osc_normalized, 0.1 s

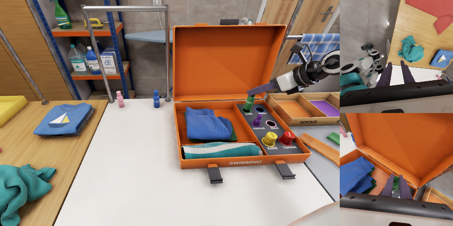R 501 -563 931, 70 9 -71, 13 -99 1, 19. L 353 355 1021, 14 -26 -96, 99 2 14, 31. Base. Head -24 40. Camera 148 -35 1270, 70 -31 -64, -41 -91 0

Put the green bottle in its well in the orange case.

[0.000, -0.001, -0.013, 0.006, -0.002, 0.000, 0.77, 0.000, 0.000, 0.000, 0.000, 0.000, 0.000, 0.51, 0.000, 0.000, 0.000, 0.000, 0.000]
